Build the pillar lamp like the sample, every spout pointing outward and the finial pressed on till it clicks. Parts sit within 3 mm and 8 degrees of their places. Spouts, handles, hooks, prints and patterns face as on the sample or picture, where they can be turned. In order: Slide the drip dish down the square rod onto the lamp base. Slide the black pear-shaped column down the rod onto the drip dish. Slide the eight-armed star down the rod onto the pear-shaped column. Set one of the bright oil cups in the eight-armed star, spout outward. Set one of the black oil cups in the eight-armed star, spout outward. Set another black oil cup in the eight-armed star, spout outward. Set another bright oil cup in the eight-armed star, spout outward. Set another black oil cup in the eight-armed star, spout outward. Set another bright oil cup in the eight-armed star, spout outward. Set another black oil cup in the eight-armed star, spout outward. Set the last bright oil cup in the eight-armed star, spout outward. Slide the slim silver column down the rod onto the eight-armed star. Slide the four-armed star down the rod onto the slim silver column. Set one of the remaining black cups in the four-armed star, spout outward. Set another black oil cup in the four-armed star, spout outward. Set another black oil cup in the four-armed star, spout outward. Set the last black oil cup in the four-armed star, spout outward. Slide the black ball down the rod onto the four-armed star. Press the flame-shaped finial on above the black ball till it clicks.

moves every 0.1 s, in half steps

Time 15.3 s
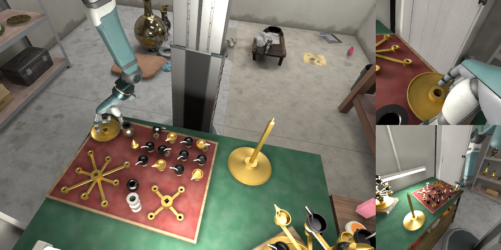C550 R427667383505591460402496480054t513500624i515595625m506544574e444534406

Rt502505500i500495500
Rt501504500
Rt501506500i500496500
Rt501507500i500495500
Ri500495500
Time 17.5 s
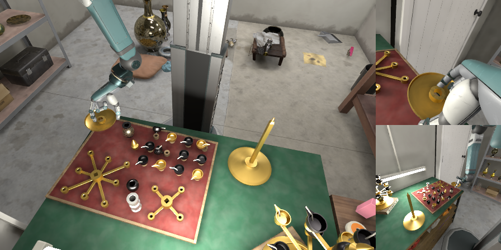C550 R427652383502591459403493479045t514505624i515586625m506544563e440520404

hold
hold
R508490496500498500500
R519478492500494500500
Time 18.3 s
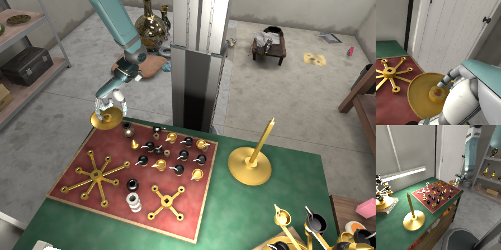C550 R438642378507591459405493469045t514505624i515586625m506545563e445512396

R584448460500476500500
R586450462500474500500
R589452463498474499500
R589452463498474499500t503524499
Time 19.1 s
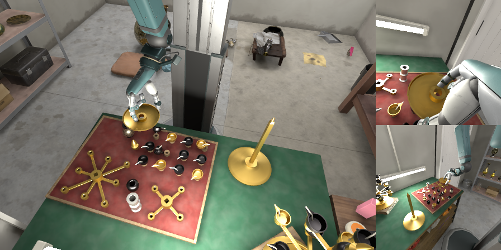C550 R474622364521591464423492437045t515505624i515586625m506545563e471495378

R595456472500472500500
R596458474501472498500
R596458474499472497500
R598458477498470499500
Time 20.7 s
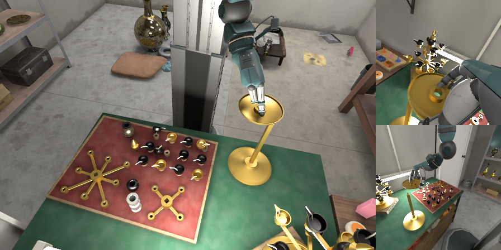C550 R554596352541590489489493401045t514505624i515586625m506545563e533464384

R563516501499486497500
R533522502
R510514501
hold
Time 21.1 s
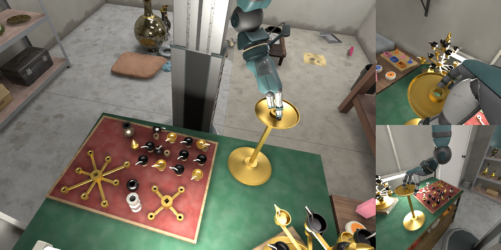C550 R563600352543590492495493400045t514505624i515586625m506545563e539468385

R499498502
hold
hold
hold
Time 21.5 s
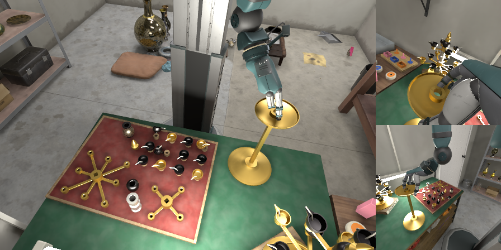C550 R563600352543590492495493400045t514505624i515586625m506545563e539468385

R498506499
R498512499
R498516499
R499518502
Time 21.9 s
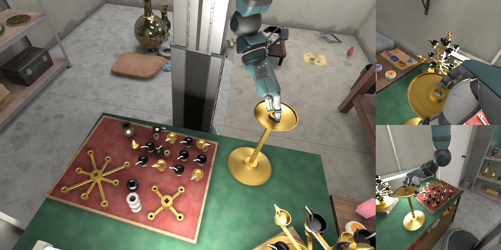C550 R563602352543590491495493400045t514505624i515586625m506545563e539470384

R499518502
R499516502
R498516499
R498518499
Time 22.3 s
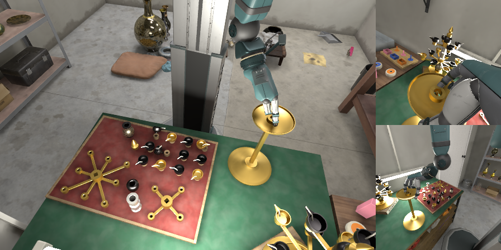C550 R563606352543590491495493400045t514505624i515586625m506545563e540474382

R498516499
R499514502
R500508500
hold
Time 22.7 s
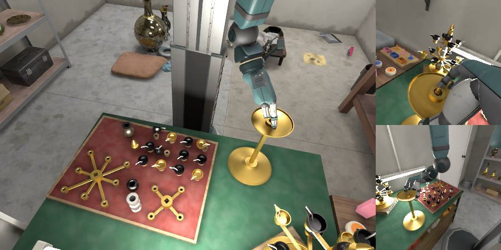C550 R563609352543590491495493400045t514505624i515586625m506545563e540477382

hold
R497498501
hold
hold
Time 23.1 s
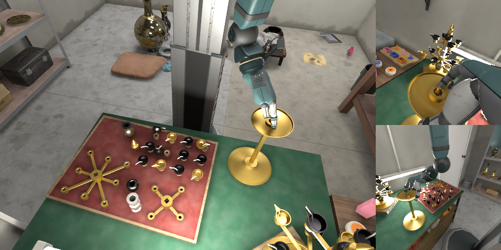C550 R563609352543590491495493400045t514505624i515586625m506545563e540477382

hold
R497498501
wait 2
R497502501500496506500
R497508501501492509500
R498522499
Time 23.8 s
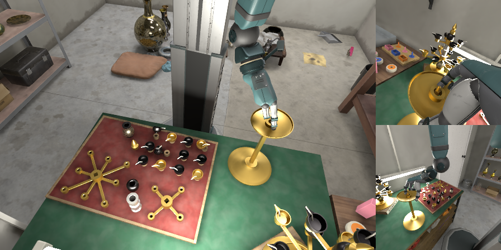C550 R562610352540592493499493400045t514506624i515587626m506545563e540477382

R497538501501498503500
R497546501
R497546501
R497546501
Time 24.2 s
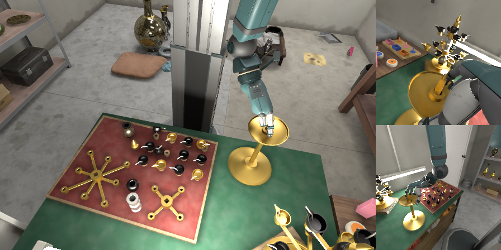C550 R562619352539592494499493400045t515506624i516587626m506545563e541485380

R497546501
R497540501
R497530501
R497518501
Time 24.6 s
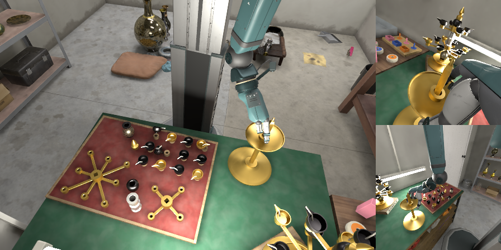C550 R562627352539592494499493400044t515506624i515587626m506545563e542493379

hold
hold
hold
R497512501499498502500
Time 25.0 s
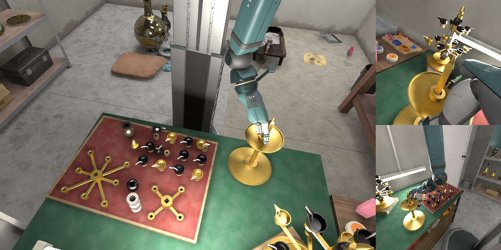C550 R562627352539592494499493400044t515506624i515587626m506545563e542494379

R499526502
R499544502
R497554501
R497558501
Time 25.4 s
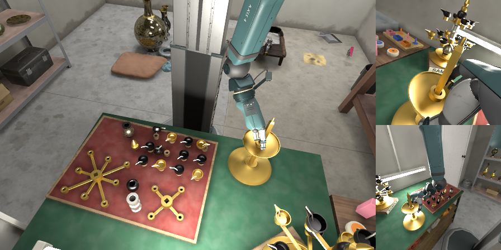C550 R563635353538592494500493400044t515506624i515587625m506545563e542502379

R497560501
R499560502
R497560501
R497560501
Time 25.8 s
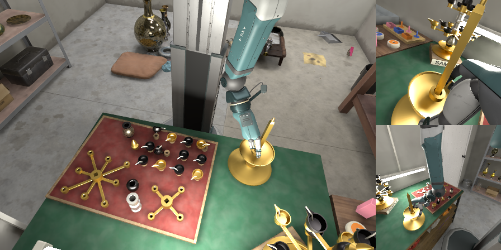C550 R562649353538592494500493400044t514507624i515587625m506545563e541514380

R497558501
R497554501
R497548503
R497538503
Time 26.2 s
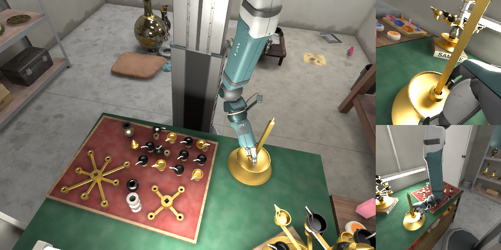C550 R563659353538592494500493400044t514507624i515587625m506545563e540525382

R497528501
R497516501t502521499
hold
hold
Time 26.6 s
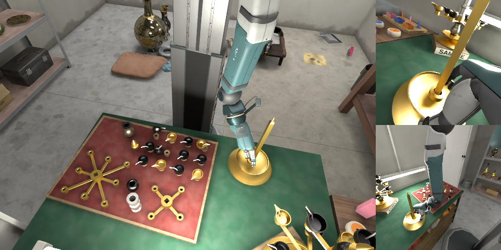C550 R562662353538592494500493400044t515507624i515587625m506545563e540529383

R497498501
Rt501516499i501482499
Rt500505500i500494500
Rt500499500i500501500
Rt500497500i500503500
Rt500495500i500504500
Rt500493500i500506500m500499505
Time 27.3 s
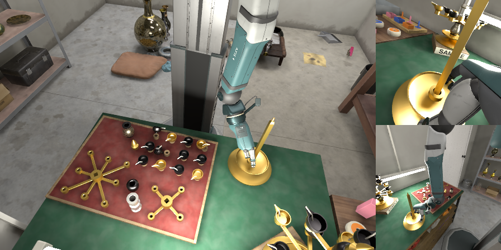C550 R562662353538592494500493400049t515504624i515591625m506545563e540529383

Rm500499506
R500500500t500497500i500502500m500500506
R500498500m500500506
R500490500m500500506
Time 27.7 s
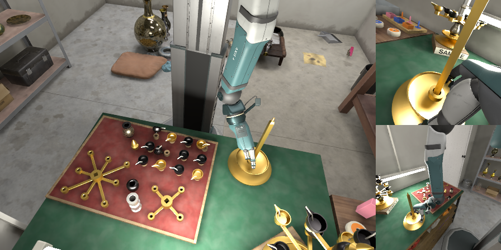C550 R562662353538592494500493400056t515499624i515595625m506544570e540529383

R496478499
R482466498500504500500
R466458500500508500500
R449462501500512500500
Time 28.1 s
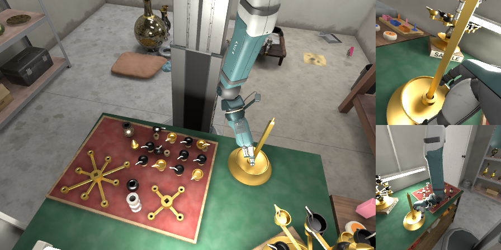C550 R559656353538592493497493400056t515499624i515595625m506544574e538523380

R441470500500514500500
R450480499500512500500
R467488498500508500500
R484494499
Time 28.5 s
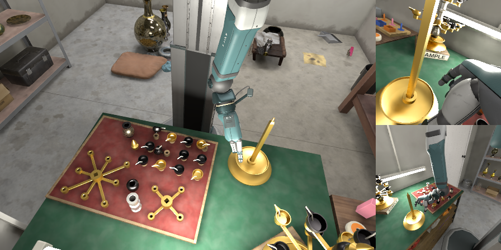C550 R549651352538592490490493401056t515499624i515595625m506544574e533518377

hold
hold
hold
R487492502500504500500t500512500i500488500
R471484505501508498500t500505501i500495501
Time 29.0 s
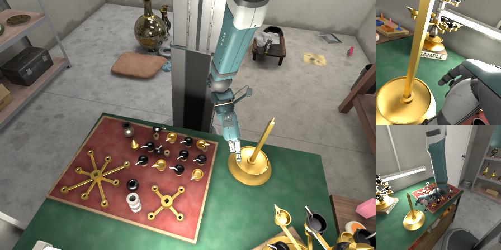C550 R548650352537592489488493401052t515501625i515593626m506544574e532518376

R441476508501516498500t500503500i500497500
R412474514501526496500t500502500i500497500
R387474519500534494500t500501499i500499499
R374476525500538494500t500502499i500498499
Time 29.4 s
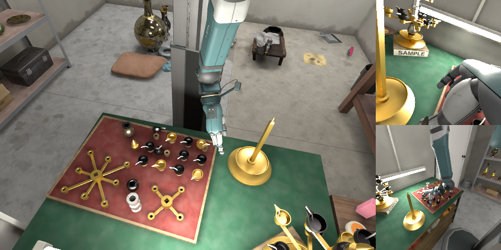C550 R532645355538591483472494404044t515506625i515586626m506544574e521514373

R368480531499542496500t500503500i500497500
R368482533500544494500
R366486537500546494500t500512500i500488500m500500498
R367488542497548495500t500503500i500496500m500499500
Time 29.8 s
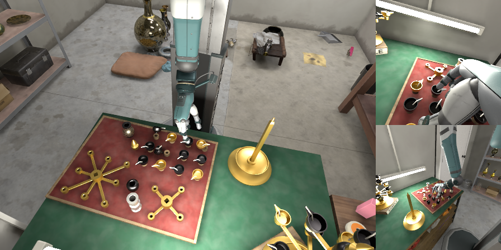C550 R506641361535590472444496417037t515510625i515582626m506544574e498513371

R367492548497548495500t500511499i500489499m500500498
R370496553497550495500t500496500i500505500m500500501
R369500555497550495500
R372502560497550495500
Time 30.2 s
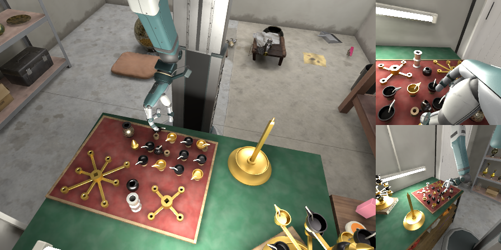C550 R480640370527588460419497441034t515513624i515580625m506544574e474515378

R375504563497550497500
R378508566497550497500
R387514565497548497500
R403516559497542497500
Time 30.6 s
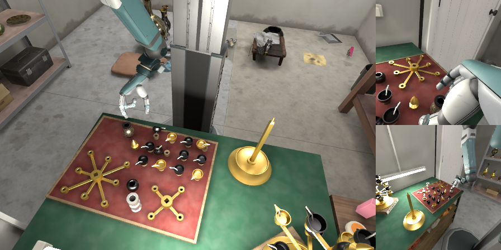C550 R455641382514586450404500472038t515511625i515583625m506544574e452517391

R427514544496530499500
R453510529498518499500
R476506517500510500500
hold
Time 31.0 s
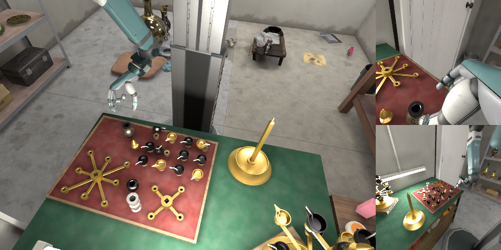C550 R445643388507585447401500487038t515511625i515583625m506544574e444519399

hold
hold
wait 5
R504508489500496500500
R505518477500492500500
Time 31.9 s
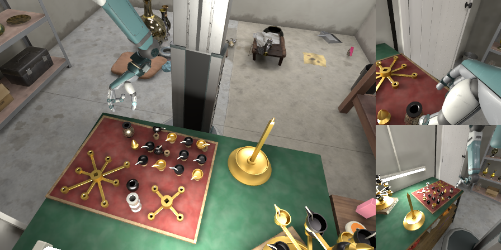C550 R444643389507585447401500488038t515511625i515583625m506544574e444519399

R508532461500490500500
R509542452500488500500
R507546464500490500500
R505544483
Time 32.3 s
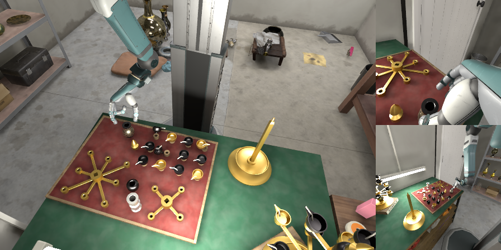C550 R446652380511585448402500480038t515511625i515583625m506544574e449525396

R501542496
R500542500
R500540500
R500540500
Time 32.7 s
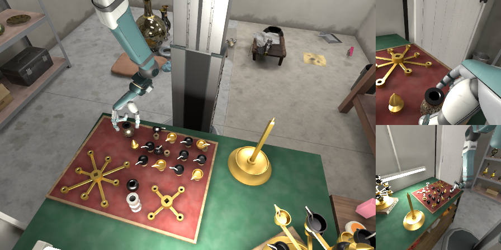C550 R447660379511585448402500479038t515510625i515583625m506544574e451533397

R500536500
R499530502
R499516502
hold
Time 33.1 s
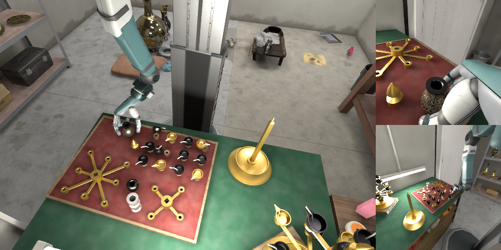C550 R447666380511585448402500479038t515510625i515583625m506544574e453538399

hold
Rt500506500i500495500
hold
Ri500495500
Rt500504500i500495500
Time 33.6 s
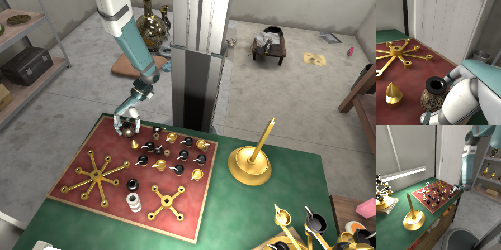C550 R447666380511585448402500479030t515516625i515578626m506544574e453538399

Rt500504500i500495500
Ri500495500
Rt500500499i500499500
Rt500508499i500491499m500500499
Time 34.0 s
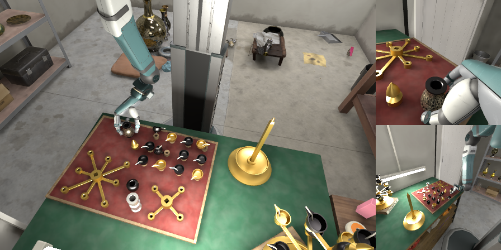C550 R447666380511585448402500479027t515517624i515575626m506544574e453538399

R501500498t501517497i502483496m500500497
Rt502523495i503478494
Rm500500497
R500500500t502524495i502478494m500500497
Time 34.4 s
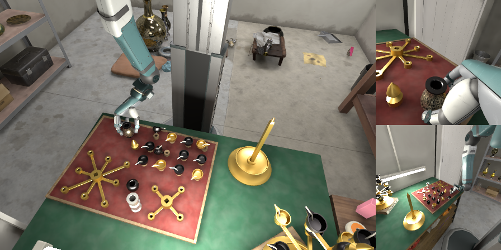C550 R447666379511585448402500479024t515519624i516573625m506544570e453538399

R500498500t502523495m500500497
R499492502m500500497
R500482500
R500466500m500500497
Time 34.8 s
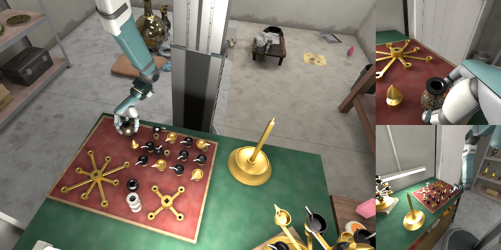C550 R446664379511585448402500479024t515519624i515573625m506544567e453537399

R500452500
R500440500m500500497
R500438500
R500450500
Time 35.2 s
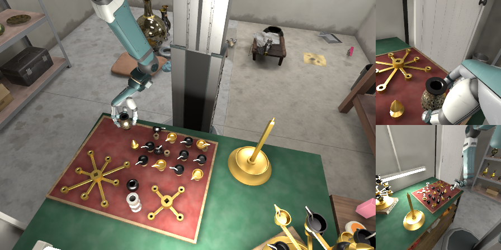C550 R446653380511585448402500479024t515519624i515573625m506544564e450527396

R500466500m500501499
R503482499
hold
hold
R500498500
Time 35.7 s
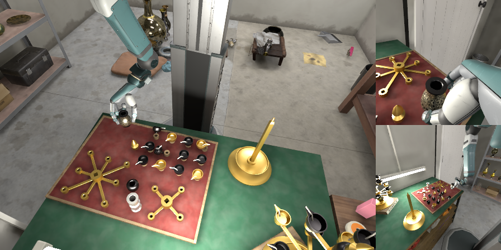C550 R447650380511585448402500479025t514519624i515573625m506545563e449523395

R500496500
R508488496500498500500
R518476491500494500500
R540458479500486500500
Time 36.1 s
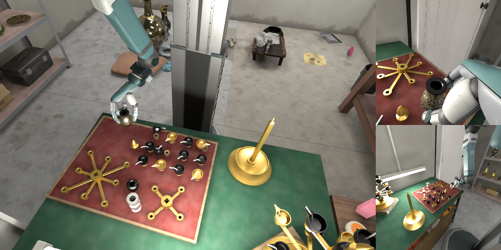C550 R449647378513585449403500476025t514519624i515573625m506545563e450521394

R563446468500480500500
R581438457500472500500
R595434451500468500500
R602432449500466500500
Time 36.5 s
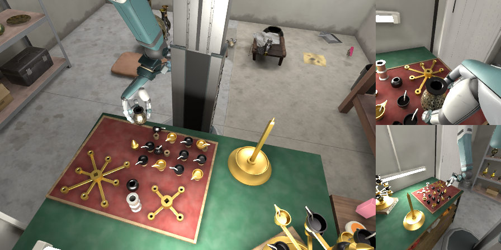C550 R466634370522585452409500458025t514519624i515573625m506545563e461511383

R608432452500464500500
R611436454498464499500
R613438454498464499500
R615440457501464498500
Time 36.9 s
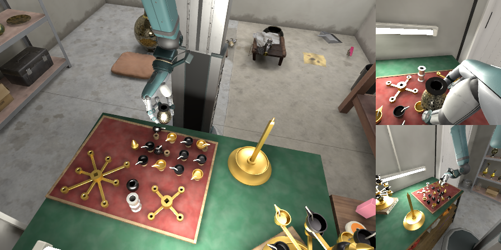C550 R488622361533585459423500436025t514519624i515573625m506545563e480498374

R616442459501464498500
R619446462498464499500
R622446466498464499500
R623448470501466498500
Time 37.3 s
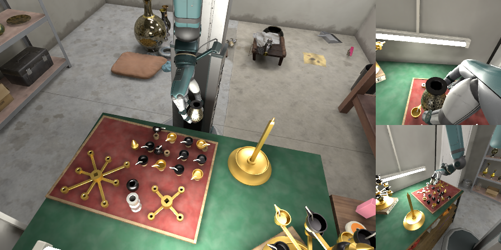C550 R512611354542585469441500419025t514519624i515573625m506545563e501485372

R623450470501466498500
R626452475500466500500
R627454477498468499500
R628456482499468497500
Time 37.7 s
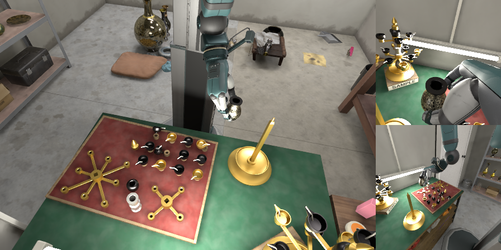C550 R533603350548585478459500409025t514519624i515573625m506545563e520473376

R627460484501470498500
R619468488500472500500
R603478493500478500500
R570494497501484498500
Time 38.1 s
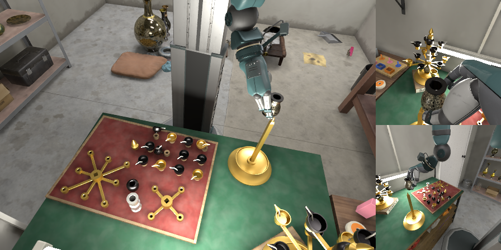C550 R559597348551585489478500402025t514519624i515573625m506545563e534466383

R538508500
R515510500
hold
R499498502498500499500
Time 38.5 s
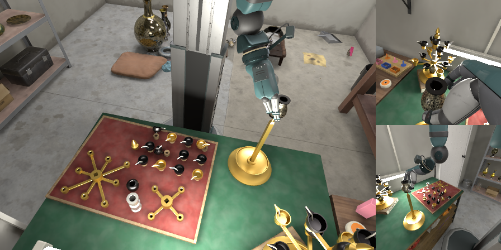C550 R562598347552585490480501402025t514519624i515573625m506545563e537467384

R499498502
hold
hold
R500504500
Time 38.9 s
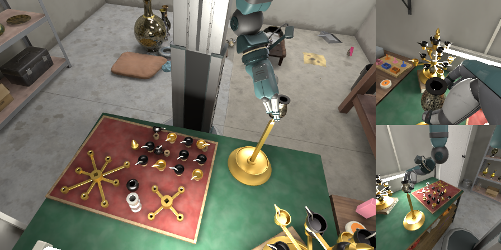C550 R562599348552585489480500402025t514519624i515573625m506545563e537468384

R500510500
R500516500
R498518499
R497518501
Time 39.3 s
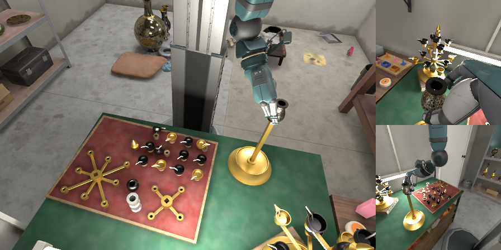C550 R562602347552585489480500402025t514519624i515573625m506545563e537471382

R499516502
R499516502
R500516500
R498514499
